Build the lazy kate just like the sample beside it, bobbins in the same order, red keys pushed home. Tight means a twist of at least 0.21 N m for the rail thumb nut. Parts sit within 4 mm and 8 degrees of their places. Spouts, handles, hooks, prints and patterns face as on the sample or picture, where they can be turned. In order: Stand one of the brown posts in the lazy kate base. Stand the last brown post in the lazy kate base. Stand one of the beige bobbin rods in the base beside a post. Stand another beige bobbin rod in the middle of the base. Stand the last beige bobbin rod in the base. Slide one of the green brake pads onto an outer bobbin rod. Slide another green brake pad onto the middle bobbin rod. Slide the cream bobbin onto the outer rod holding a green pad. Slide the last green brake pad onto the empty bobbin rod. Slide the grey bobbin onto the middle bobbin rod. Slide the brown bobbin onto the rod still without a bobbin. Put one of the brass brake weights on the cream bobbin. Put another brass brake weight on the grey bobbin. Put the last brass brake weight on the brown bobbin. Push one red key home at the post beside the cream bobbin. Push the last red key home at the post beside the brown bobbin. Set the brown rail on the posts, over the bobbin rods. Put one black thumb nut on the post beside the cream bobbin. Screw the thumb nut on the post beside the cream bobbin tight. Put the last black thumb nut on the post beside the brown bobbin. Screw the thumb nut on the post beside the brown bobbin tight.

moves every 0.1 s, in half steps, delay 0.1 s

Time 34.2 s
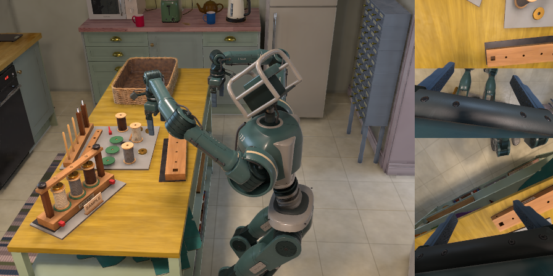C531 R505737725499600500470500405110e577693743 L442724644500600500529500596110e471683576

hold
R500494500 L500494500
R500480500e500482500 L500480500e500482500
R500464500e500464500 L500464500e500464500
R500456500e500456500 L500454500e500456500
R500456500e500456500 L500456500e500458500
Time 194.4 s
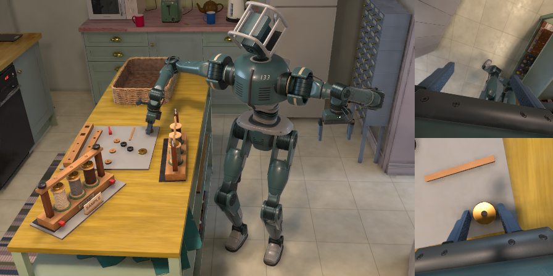C531 R413793754474596502507500600044e445730825 L624744645500600500400500499110e676721689

hold
hold
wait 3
R500476500501498498500
R501448498501496498500
R506422492500488500500
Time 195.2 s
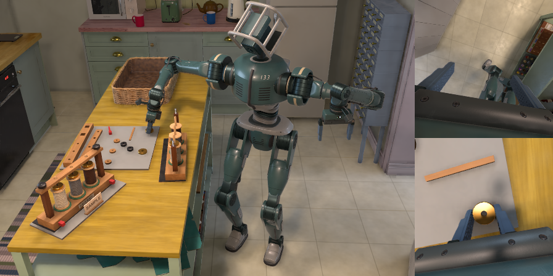C531 R413791754474597502507500600040e445730825 L624744645500600500400500499110e676721689

R510406485500476500500
R515400477500468500500e490502486
R524404468500466500500
R533410457500464500500
R539416449500464500500
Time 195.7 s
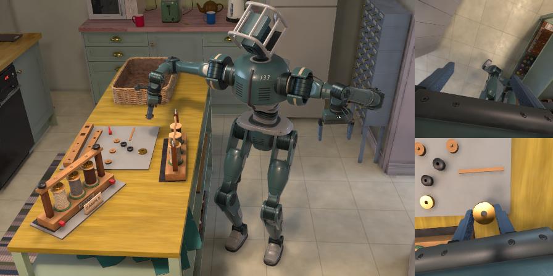C531 R417766749475597496484500599040e444729823 L624744645500600500400500499110e676721689

R544422440500464500500
R550432435500464500500
R553442430500464500500
R557450425500464500500
R562460421498464499500
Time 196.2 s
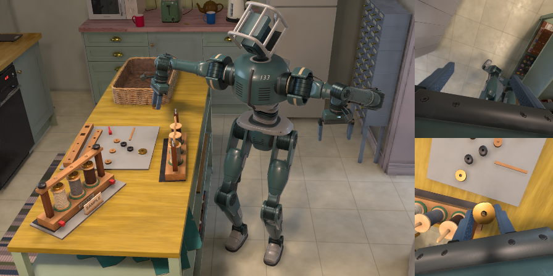C531 R430746732477597488451500587040e434718809 L624744645500600500400500499110e676721689

R565470420498464499500e482442429
R564482418500464500500
R564490418500464500500
R562504424498466499500
R555512431498470499500
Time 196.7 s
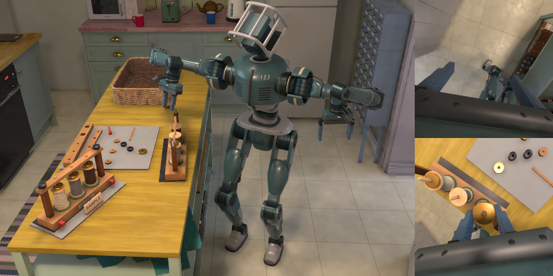C531 R448739709483597481424499565040e429703787 L624744645500600500400500499110e676721689

R540522450498476499500
R521526471498482499500
R508518488
hold
hold
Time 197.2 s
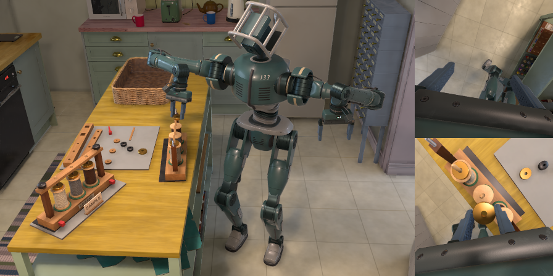C531 R457744697488597477412500548040e429701776 L624744645500600500400500499110e676721689

hold
R490500482499500502500
R482502466
R483508467499500502500e502494482
R487512477e501494491
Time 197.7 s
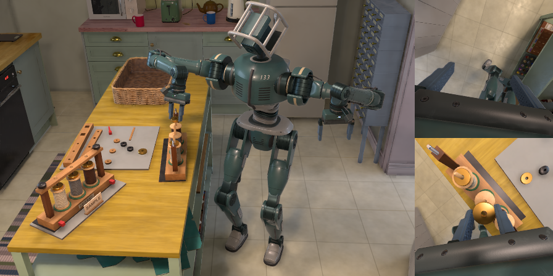C531 R454745692487596477412500548040e429700772 L624744645500600500400500499110e676721689

R492516490
R498522499
R500524500
R500524500
R500536500
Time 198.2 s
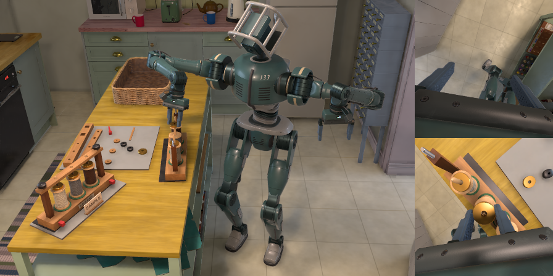C531 R454750691487596476412500548040e429701772 L624744645500600500400500499110e676721689

R500546500
R500542500
R500534500500500500514
R500518500
hold
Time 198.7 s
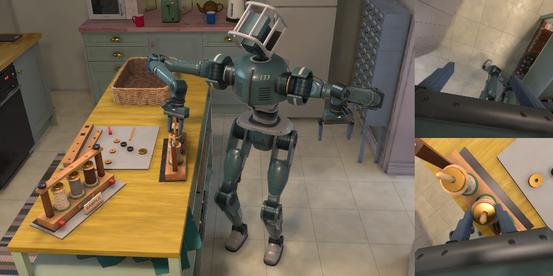C531 R453761691487596476412499548049e428705771 L624744645500600500400500499110e676721689

hold
hold
R500500500
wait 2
R504482505
R504462508
R497450505500502500500
R485450497500508500500
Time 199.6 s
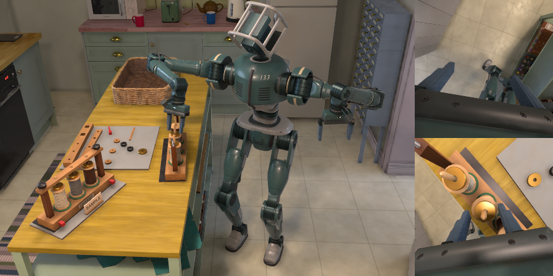C531 R454755692486596476412500548054e428704772 L624744645500600500400500499110e676721689

R466460490500514500500
R447476486500518500500e503488499
R426502492500524500500
R412526502500528500503
R409546514500530500500
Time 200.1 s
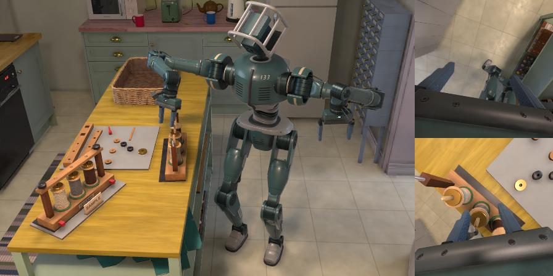C531 R442748689483596478420500560054e429702773 L624744645500600500400500499110e676721689

R414558525500530500500
R425564537500530500500
R435570544500532500500
R449570545500530500500
R462566542502526501500
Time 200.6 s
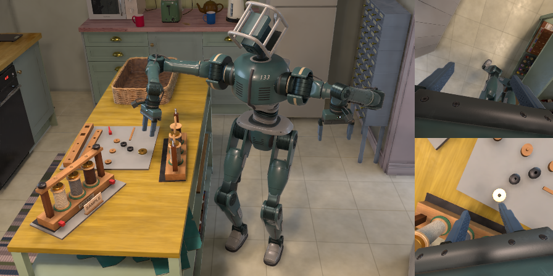C531 R418767699478596485444500583057e427712783 L624744645500600500400500499110e676721689

R476556532502520501500
R486544517500514500500e501506510
R494524506500508500500
hold
hold
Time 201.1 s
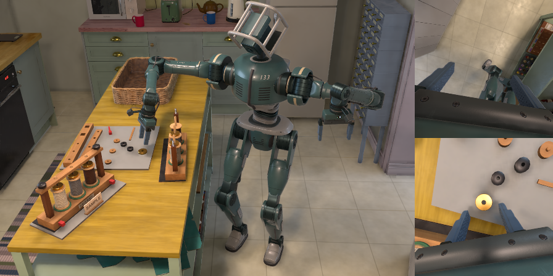C531 R413778705476597489456500590057e428714785 L624744645500600500400500499110e676721689

hold
R499520497
R496540495497500501500
R491552496
R489554495
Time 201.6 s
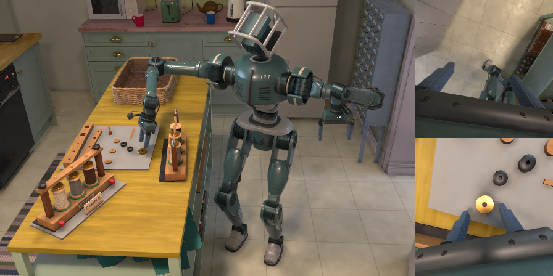C531 R413784704476596488456500590057e427715784 L624744645500600500400500499110e676721689

R491546496
R495534497
R498518499
R498504499
hold
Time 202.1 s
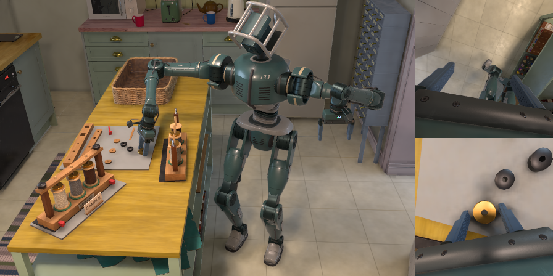C531 R411793703476596488456500590057e427717781 L624744645500600500400500499110e676721689

hold
R497504501500500500470
hold
hold
hold
hold
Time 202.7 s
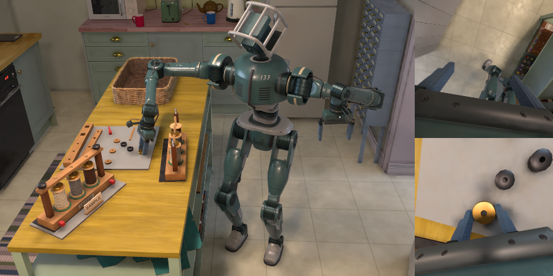C531 R411793703476596488456500590043e427717781 L624744645500600500400500499110e676721689

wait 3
R500478500500498500500
R502452501500494500500
R508434503500484500500
R516428505500474500500e505480522
R520426506500468500500
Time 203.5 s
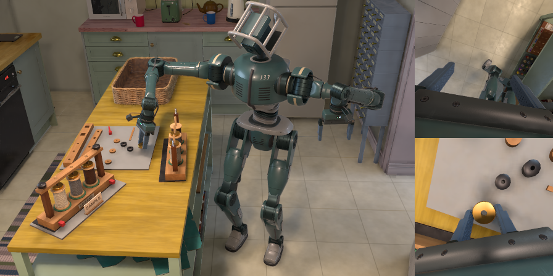C531 R412782703477596486448500586043e427716784 L624744645500600500400500499110e676721689

R526428508500466500500
R533430512500464500500
R537432513501464498500
R541436515501464498500
R544440517500464500500
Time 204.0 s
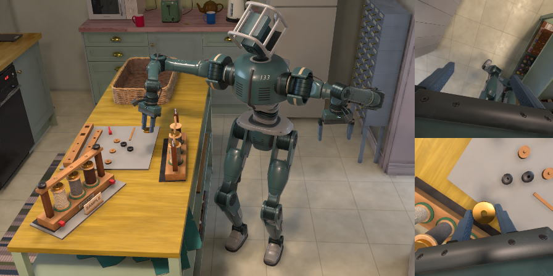C531 R421763706483596480423500564043e429713792 L624744645500600500400500499110e676721689

R549442520500464500500
R552444520500464500500
R555448522500464500500
R557454523501464498500
R561458524501464498500
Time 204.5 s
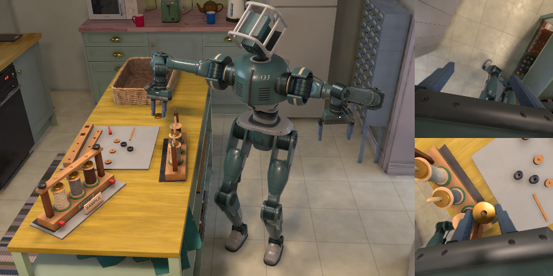C531 R437746713492596475405500530043e431713799 L624744645500600500400500499110e676721689

R564464526500464500500
R562478526500468500500
R554492524501472498500
R538508515499478497500
R522520507498484499500
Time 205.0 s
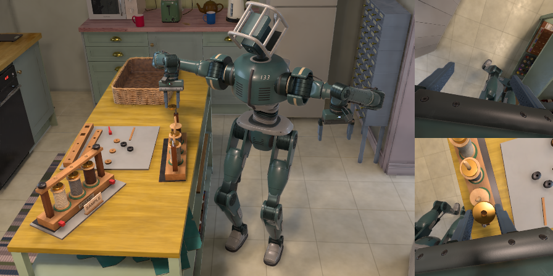C531 R452742719500596473400500502043e432714802 L624744645500600500400500499110e676721689

R509516504500490500500
hold
hold
R500500481
R501502462
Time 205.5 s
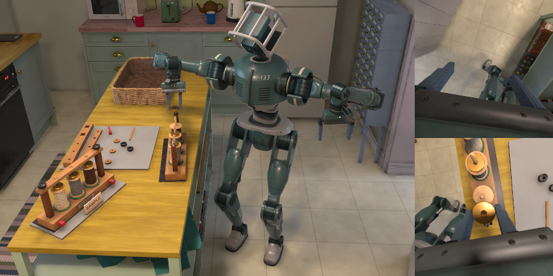C531 R453744719501596473400500497043e432714803 L624744645500600500400500499110e676721689

R501508462
R500512474e496486481
R499516487e500490493
R499518497
R500522500
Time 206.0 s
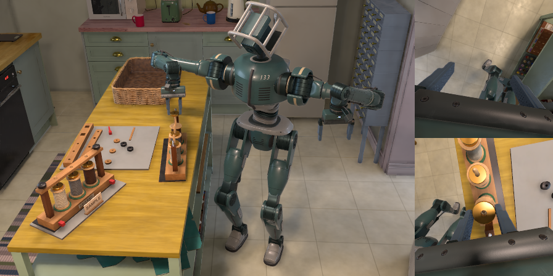C531 R453747712501596473400500497043e430710796 L624744645500600500400500499110e676721689

R500526500
R500536500
R500544500
R500542500
R500534500500500500511
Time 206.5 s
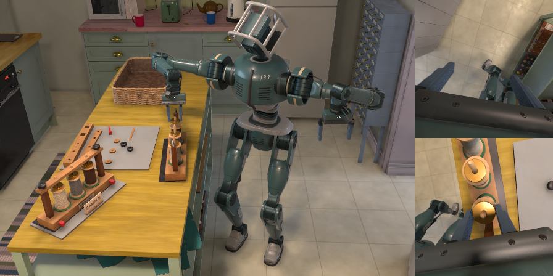C531 R453757712501596473400500497043e430713798 L624744645500600500400500499110e676721689

R500518500
hold
R502500501
hold
hold
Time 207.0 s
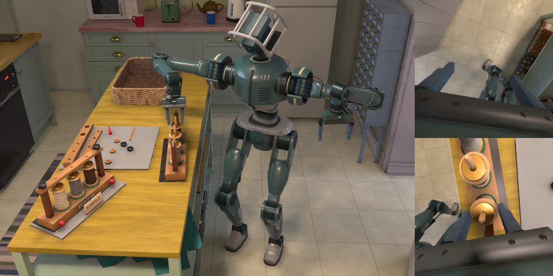C531 R453760712501596473400500497054e430714798 L624744645500600500400500499110e676721689

hold
R498480506
R498460511500502500500
R493450510500506500500
R487450508500512500500
R476456508498522499500
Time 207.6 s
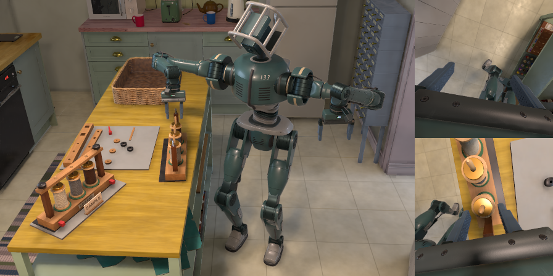C531 R452752714500596473400500501054e431714799 L624744645500600500400500499110e676721689

R467464510498530499500
R463476509497534501500
R460486510497534501500
R457492510497536501500
R456496512498536503500
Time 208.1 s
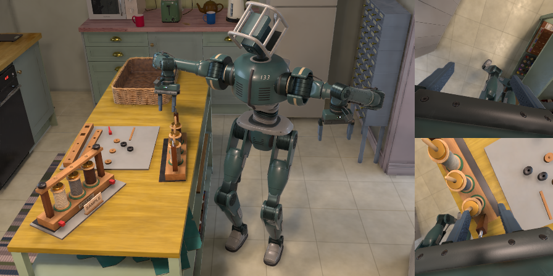C531 R442744716492596472405501530054e431714802 L624744645500600500400500499110e676721689

R456500512498536503500
R456502512497536501500
R456506512497536501500
R456508512498536503500
R458508513498536503500
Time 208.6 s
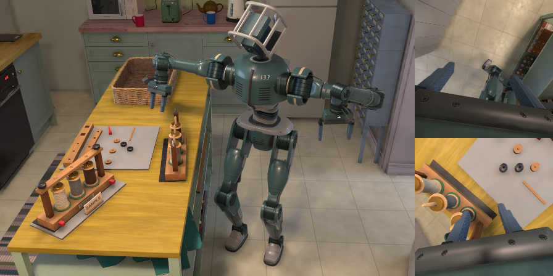C531 R429745720480595474423501564054e433716805 L624744645500600500400500499110e676721689

R458510513498536503500
R458510513498536503500
R458512513499536502476
R458512513499536502500
R459512511499536504500
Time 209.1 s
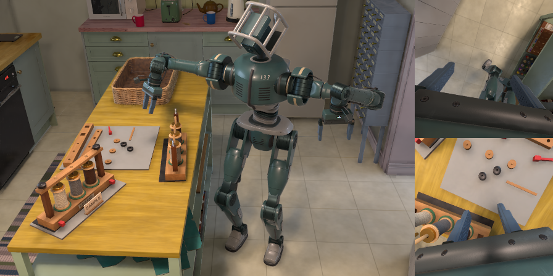C531 R418747724471594481447501585048e433717806 L624744645500600500400500499110e676721689

R461512512499534504500
R460514514498534503500
R460516514498536503500
R461516512499536504500
R461514512501536503500
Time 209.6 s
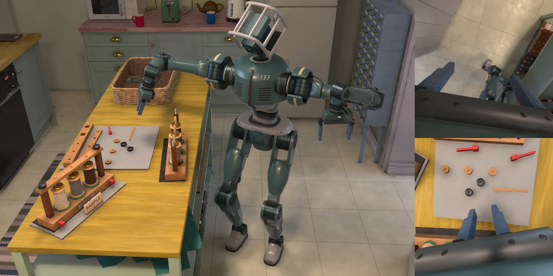C531 R407751727463592491479501598030e433717806 L624744645500600500400500499110e676721689

R461514515501536503500
R463516516499536504500
R462518513499536504500
R462516513501536503500e497490483
R462516513502536504500e497488483
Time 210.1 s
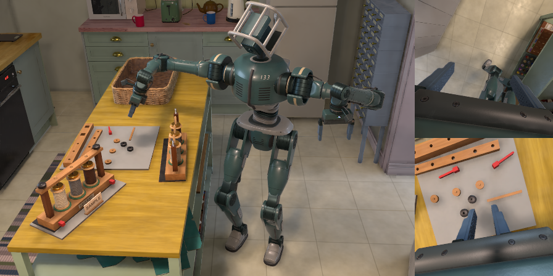C531 R395756732460591507517501598030e431716801 L624744645500600500400500499110e676721689

R462516513502536504500
R464516515501536503500
R464518515501536503500
R464518515502534504500
R465518513502534504500
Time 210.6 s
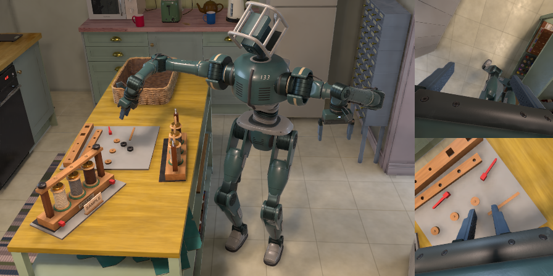C531 R385761736462590522550500587030e429714795 L624744645500600500400500499110e676721689

R465518513502536504500
R467518514502536504500
R467518514502536504500
R467518514502536504500
R467518514502534501500
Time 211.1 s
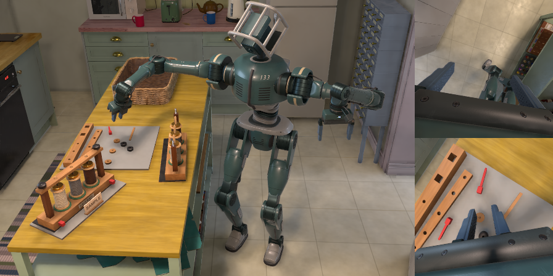C531 R376766739468588534574501567030e428714788 L624744645500600500400500499110e676721689

R467520514502534501500e495494456
R468518512503536502500
R469516511502534504500
R475516510503530502500
R480514508502524501500
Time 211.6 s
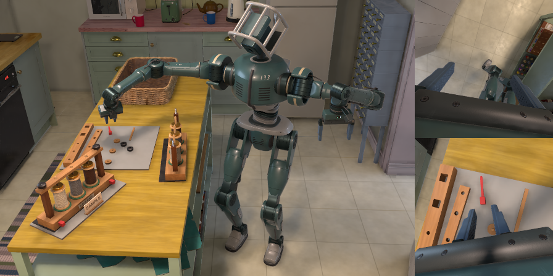C531 R367771743480587545592501538030e427714776 L624744645500600500400500499110e676721689

R485512505502516501500
R493506503500508500500
hold
R499500502
hold
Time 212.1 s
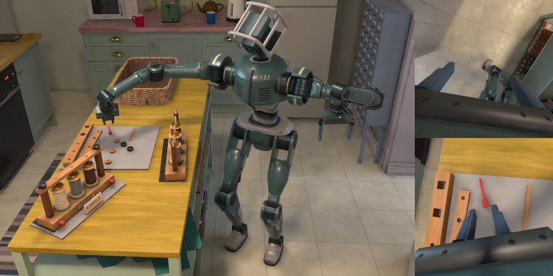C531 R365773744485587548596501528030e427715768 L624744645500600500400500499110e676721689

R500504500
R498524506
R496546514502500501500
R494562520
R494566520500498500500
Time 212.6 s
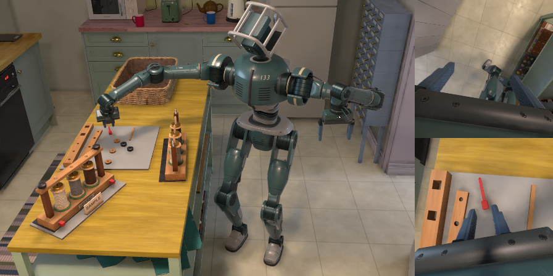C531 R364780746485586548596501529030e427718769 L624744645500600500400500499110e676721689

R495556518
R497542512
R498522506
hold
R500500500
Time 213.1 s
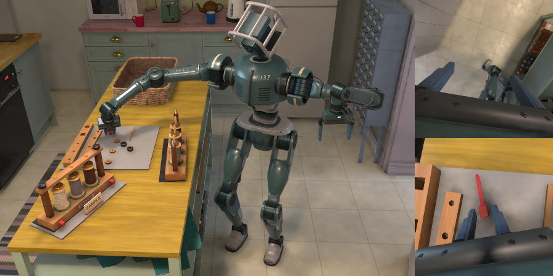C531 R363792749484586548596501529030e427723769 L624744645500600500400500499110e676721689

hold
R500500500500500500478
hold
hold
hold
hold
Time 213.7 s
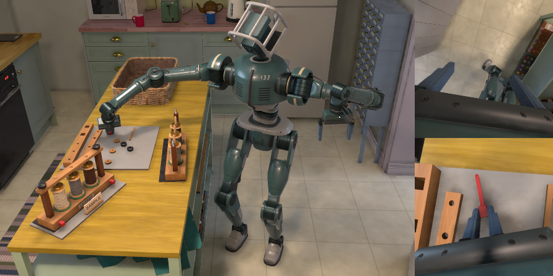C531 R363792749484586548596501529015e427723769 L624744645500600500400500499110e676721689

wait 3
R502474497
R507448490500498500500
R521432471500492500500
R538430453503486499500
R551436440503478499500
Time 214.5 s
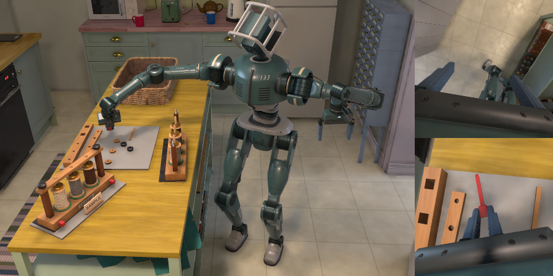C531 R365782746483586547595501532015e427719772 L624744645500600500400500499110e676721689

R560442434503472499500
R566446436502468501500e502472508
R571450436502464501500
R575456437501466498500
R576460435501468498500
